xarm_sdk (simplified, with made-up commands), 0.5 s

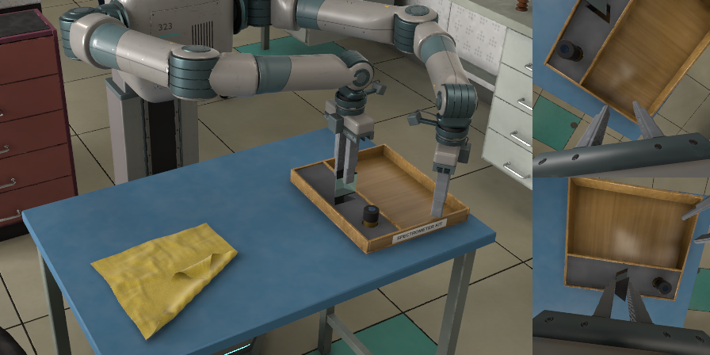R 587 176 948, 0 0 -100, 100 -4 0, 25. L 745 328 912, 0 0 -100, -65 76 0, 55. Base. Camera 1786 -760 1893, -72 44 -54, 51 86 2
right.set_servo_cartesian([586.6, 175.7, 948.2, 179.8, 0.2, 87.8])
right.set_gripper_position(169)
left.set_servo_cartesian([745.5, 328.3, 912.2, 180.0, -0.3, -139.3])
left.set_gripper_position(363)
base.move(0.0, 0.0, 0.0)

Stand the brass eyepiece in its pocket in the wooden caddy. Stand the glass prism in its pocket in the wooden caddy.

right.set_servo_cartesian([586.0, 178.5, 945.0, 179.7, 0.0, 87.9])
right.set_gripper_position(103)
left.set_servo_cartesian([745.0, 327.4, 911.8, 179.9, -0.1, -139.4])
base.move(-0.2, 0.1, 0.0)
